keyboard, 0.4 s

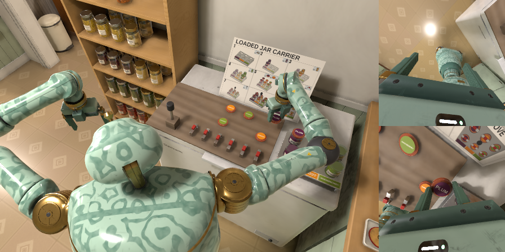R 346 863 679, 1 100 1, 96 -1 28, 50. L -398 720 553, 0 100 0, 99 0 10, 110. Base. Camera 968, -3 80 60, 100 4 0

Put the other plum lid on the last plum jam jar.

R> d23 r30 s86 x12
